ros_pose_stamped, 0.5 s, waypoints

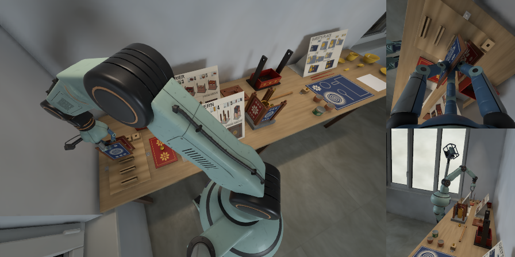R 452 357 1003, -6 1 -100, 98 -18 -6, 2, tips 0 -11 147, 6 5 146, -6 5 146. Base. Head -32 57. Camera 28 173 1550, 46 -29 -84, -53 -85 0
pose: {position: {x: 0.4524, y: 0.3572, z: 1.0033}, orientation: {x: -0.767, y: -0.641, z: 0.021, w: 0.021}}
gripper: {position: 0.0017}
thumb: {thumb_x: 0.0000, thumb_y: -0.0105, thumb_z: 0.1466}
index: {index_x: 0.0056, index_y: 0.0052, index_z: 0.1459}
middle: {middle_x: -0.0064, middle_y: 0.0053, middle_z: 0.1456}
base: {forward: 0.0000, left: 0.0000, turn_left: 0.000}
head: {pan: -0.559, tilt: 1.000}

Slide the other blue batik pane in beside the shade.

pose: {position: {x: 0.4565, y: 0.3291, z: 1.1035}, orientation: {x: -0.784, y: -0.621, z: -0.010, w: 0.018}}
gripper: {position: 0.0000}
thumb: {thumb_x: 0.0000, thumb_y: 0.0005, thumb_z: 0.1412}
index: {index_x: -0.0047, index_y: -0.0026, index_z: 0.1388}
middle: {middle_x: 0.0039, middle_y: -0.0025, middle_z: 0.1386}
base: {forward: 0.0001, left: 0.0000, turn_left: 0.000}
head: {pan: -0.557, tilt: 0.999}
